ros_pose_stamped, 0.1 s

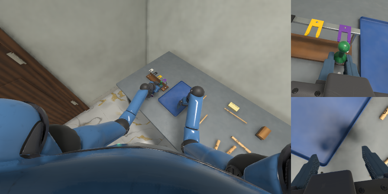R 476 -251 849, 0 0 -100, 0 -100 0, 94. L 669 -44 849, 63 -53 -57, -65 -76 0, 24. Camera 98 9 1576, 51 7 -86, 14 -99 0
right_pose: {position: {x: 0.4756, y: -0.2506, z: 0.8488}, orientation: {x: 1.000, y: 0.000, z: 0.000, w: 0.000}}
right_gripper: {position: 0.0940}
left_pose: {position: {x: 0.6688, y: -0.0445, z: 0.8492}, orientation: {x: 0.832, y: -0.305, z: 0.435, w: 0.159}}
left_gripper: {position: 0.0240}

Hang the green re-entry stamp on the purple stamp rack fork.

right_pose: {position: {x: 0.4756, y: -0.2507, z: 0.8487}, orientation: {x: 1.000, y: 0.000, z: 0.000, w: 0.000}}
left_pose: {position: {x: 0.6760, y: -0.0510, z: 0.8488}, orientation: {x: 0.831, y: -0.305, z: 0.438, w: 0.158}}
left_gripper: {position: 0.0125}
